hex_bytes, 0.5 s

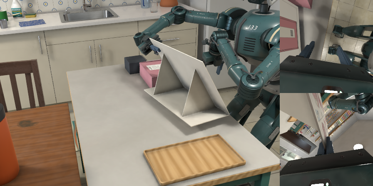R 74 451 1416, 44 -3 -90, 78 -49 39, 3. L 326 590 1426, -8 95 31, 96 -1 27, 75. Base. Camera 1515, -2 43 90, 100 4 0

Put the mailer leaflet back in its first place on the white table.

8917A77FB80680A801FD8800800800800800800517800800800
